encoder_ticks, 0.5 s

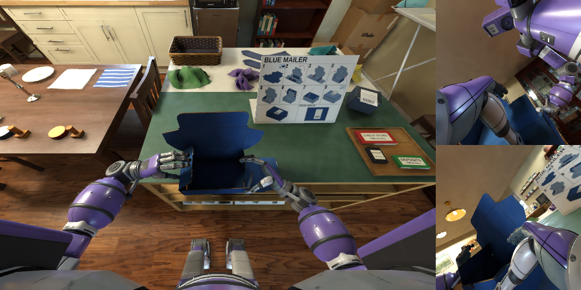R joints -5 22 -6 86 136 -60 -51, 300 -97 73, -4 100 -8, 95 6 31, 96, tips 16 -18 120, 21 94 126, 6 96 125, -6 96 120. L joints 7 30 -9 83 136 -86 -108, 296 121 111, 7 -92 -39, -3 39 -92, 96, tips 16 16 122, 21 -106 124, 4 -106 125, -13 -106 121. Torso joints 516. Base. Head 0 57. Camera 99 1 578, 54 0 -84, 0 -100 0
1990,2303,1976,3025,3592,1368,1469,96,16,-18,120,21,94,126,6,96,125,-6,96,120,2126,2393,1949,2996,3594,1074,822,96,16,16,122,21,-106,124,4,-106,125,-13,-106,121,516,0,0,2048,2048,2699

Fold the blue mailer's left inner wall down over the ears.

1994,2307,1968,3016,3588,1377,1487,96,15,-16,120,21,94,126,4,96,125,-13,90,121,2129,2389,1948,2993,3594,1073,820,83,14,8,124,23,-89,128,3,-87,127,-15,-86,124,515,0,0,2048,2048,2699
